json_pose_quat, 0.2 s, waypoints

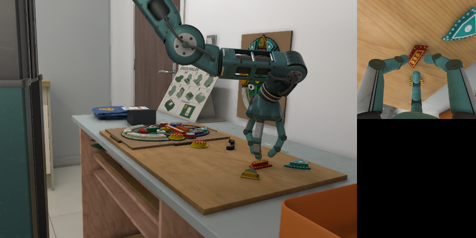R 508 -41 60, -1 1 -100, 29 -96 -1, 36, tips 0 -26 152, 23 13 152, -23 13 152. Base. Camera 67 -801 302, 25 95 -18, 97 -25 3
{"arm": {"position": [0.508, -0.041, 0.060], "rotation": [0.004, -0.989, -0.149, 0.002], "gripper": 0.036, "thumb": [0.000, -0.026, 0.152], "index": [0.023, 0.013, 0.152], "middle": [-0.023, 0.013, 0.152]}, "base": [0.000, 0.000, 0.000]}

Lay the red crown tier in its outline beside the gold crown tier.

{"arm": {"position": [0.510, -0.043, 0.052], "rotation": [0.002, -0.989, -0.148, 0.000]}}
